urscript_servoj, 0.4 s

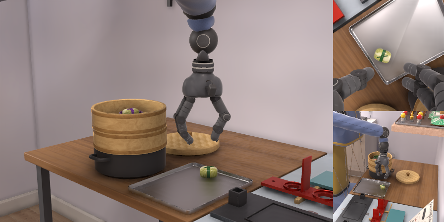R joints 117 58 -129 108 -71 9 -17, 699 -456 125, -1 1 -100, -90 44 1, 54, tips 0 -39 176, 15 38 178, -15 38 178. Torso joints 669. Base. Camera -120 -1376 471, 59 78 -22, 80 -60 -1
servoj([2.0430, 1.0092, -2.2552, 1.8835, -1.2369, 0.1522, -0.3021])
rq_move(165)
set_thumb([0.000, -0.039, 0.176])
set_index([0.015, 0.038, 0.178])
set_middle([-0.015, 0.038, 0.178])
set_torso([0.669])
set_base([0.000, 0.000, 0.0000])

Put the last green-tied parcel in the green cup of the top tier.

servoj([1.9492, 1.0176, -2.2407, 1.8279, -1.1924, 0.0956, -0.0691])
set_index([0.015, 0.037, 0.178])
set_base([0.000, 0.000, 0.0001])
